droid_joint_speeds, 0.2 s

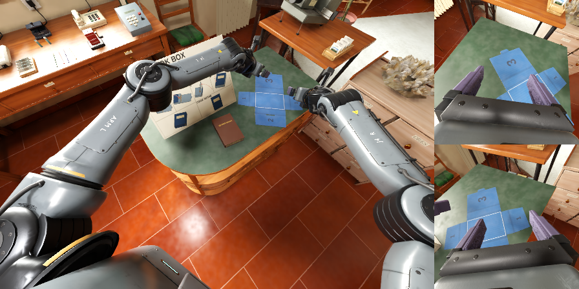R joints 91 7 -110 47 -29 -9 -64, 825 -28 974, 75 25 -61, 31 -95 0, 94. L joints 89 18 -106 41 -30 -3 -73, 857 196 973, 76 -16 -63, -20 -98 0, 94. Torso joints 372. Base. Camera 212 32 1483, 36 22 -91, 52 -85 0

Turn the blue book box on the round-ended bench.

[0.03, 0.03, 0.04, 0.04, -0.05, -0.02, -0.01, 0.00, 0.04, 0.02, -0.01, 0.05, -0.03, -0.01, 0.02, 0.00, -0.051, 0.000, 0.000, 0.00]
